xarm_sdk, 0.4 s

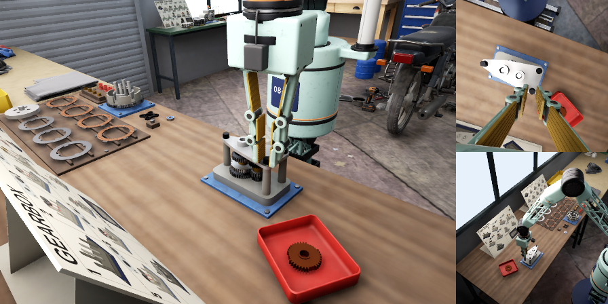R 670 330 949, 0 0 -100, -20 98 0, 22. Base. Camera 1080 636 1245, -61 -61 -50, -69 72 -3
arm.set_servo_cartesian([669.9, 329.5, 948.7, 180.0, 0.0, -168.5])
arm.set_gripper_position(106)
base.move(0.0, 0.0, 0.0)

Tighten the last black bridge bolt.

arm.set_servo_cartesian([670.0, 329.7, 948.6, 180.0, -0.1, -168.9])
arm.set_gripper_position(0)
